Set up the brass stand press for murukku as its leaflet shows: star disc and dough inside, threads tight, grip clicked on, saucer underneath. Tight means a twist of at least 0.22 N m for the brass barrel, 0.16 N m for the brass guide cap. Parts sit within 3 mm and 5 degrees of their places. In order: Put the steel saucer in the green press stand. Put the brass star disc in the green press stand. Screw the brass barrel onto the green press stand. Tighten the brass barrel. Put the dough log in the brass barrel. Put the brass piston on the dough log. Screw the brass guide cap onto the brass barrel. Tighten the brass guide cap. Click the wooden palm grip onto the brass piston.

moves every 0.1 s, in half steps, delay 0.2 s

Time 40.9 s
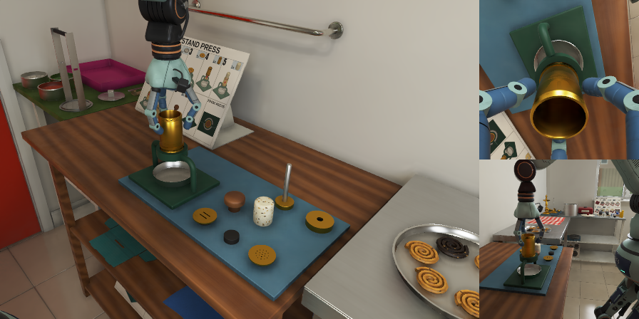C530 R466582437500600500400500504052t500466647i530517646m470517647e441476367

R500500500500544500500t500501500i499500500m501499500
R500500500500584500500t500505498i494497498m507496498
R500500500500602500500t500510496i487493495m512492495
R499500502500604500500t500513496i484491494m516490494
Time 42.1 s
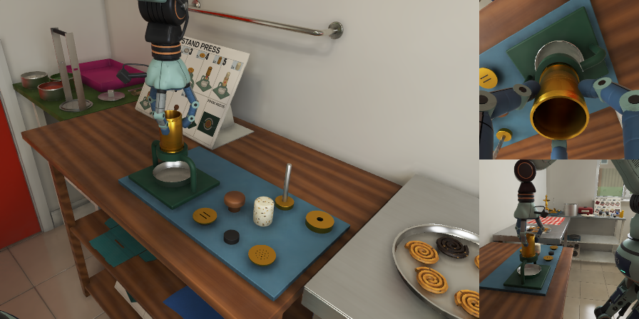C530 R466583437500600500537500593047t500469646i528515646m473516646e441476367

R500498500498604499500
R500500500500604500500
R500498500500604500500
R501498498500604500500
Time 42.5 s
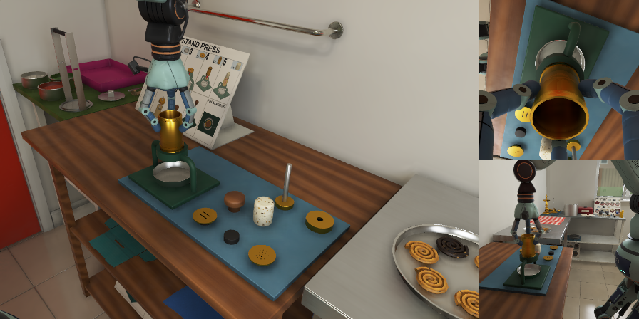C530 R466583437500600500588500548047t500469646i528515646m472516646e441476367

R501498498500604500500
R501498498500602500500
R501498498498604499500
R500498500498604499500i484494495
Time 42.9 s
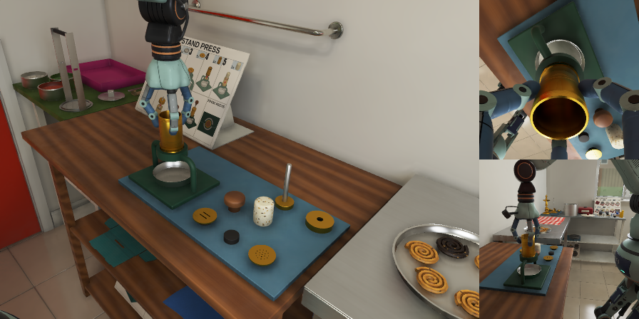C530 R466583437500600500596500471047t500469646i528515646m473516646e441476367

R500498500500604500500
R501498498500604500500
R501498498500604500500
R501498498498598499500
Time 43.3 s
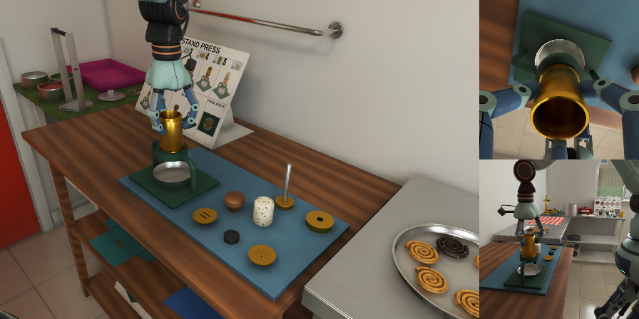C530 R466583437500600500547500412047t500469646i528515646m472516646e441476367

R498498499498560499500
R498498499500520500500
hold
R498498499500500500500
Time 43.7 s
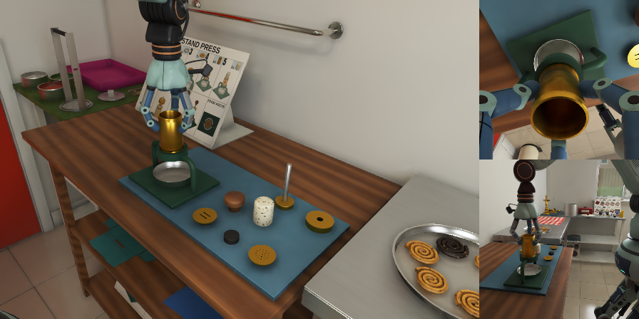C530 R466583437500600500493500400047t500469646i527516646m472516647e441476367

hold
Rt500509497i489495496m511494496
R499498497500496500500t500503499i496498499m504498499
R499498497500494500500t500499500i501501500m499500500
R500498500500492500500t500497500i503502500m497502500
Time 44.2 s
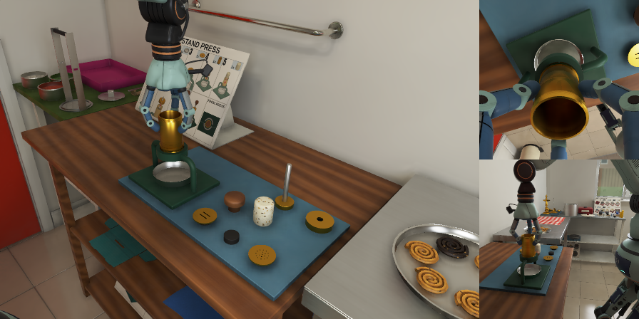C530 R466583437500600500493500400047t500469646i528516646m472516647e441476367

R500498500500484500500t500496500i504502500m496503500
R500500500500452500500i503502500
R500500500500416500500
R500500500500402500500t500499500
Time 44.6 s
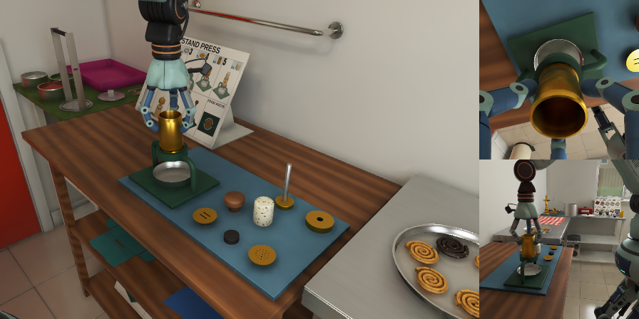C530 R466582437500600500505500400055t500465646i531517646m468517647e441476367

R500500500502398501500t500499500
R500500500502398501500
R500500500500398500500t500499500
R500500500500398500500
